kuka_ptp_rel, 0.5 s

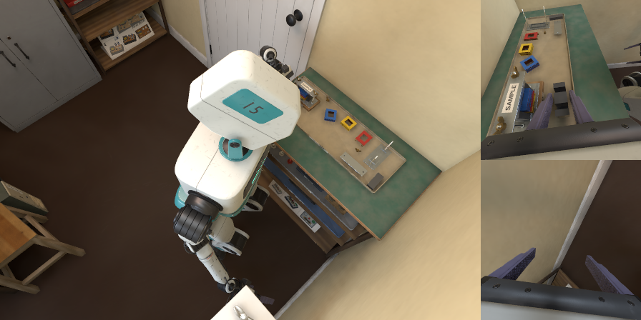R joints -10 -1 24 52 -107 27 7, 344 -300 412, 62 14 -77, -78 11 -61, 128. L joints -46 3 88 125 -88 100 -66, 111 475 848, 61 -20 -77, -31 -95 0, 42. Torso joints 328. Base. Camera 257 -356 2038, -18 37 -91, 90 44 0

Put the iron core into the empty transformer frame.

L: PTP_REL {A1 0.06, A2 -0.05, A3 -0.14, A4 -0.09, A5 -0.12, A6 -0.08, A7 -0.12}
L: GRIP(22.1)
